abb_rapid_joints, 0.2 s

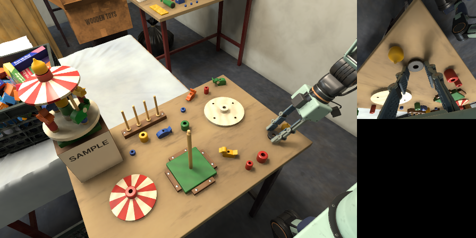R joints 49 41 2 124 48 35 -154, 354 -172 25, 23 41 -88, -87 49 0, 41. Torso joints 356. Base. Camera 105 330 656, 59 -31 -75, -53 -85 -7
MoveAbsJ [49.4,41.0,1.6,123.7,48.5,35.1,-153.5], vmax, fine, tool0;
g_MoveTo 40.7;
Set_torso [356.1];
Set_base [0.0,0.0,0.0];

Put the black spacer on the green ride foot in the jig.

MoveAbsJ [48.2,38.6,0.7,124.6,48.1,36.3,-152.2], vmax, fine, tool0;
g_MoveTo 32.0;
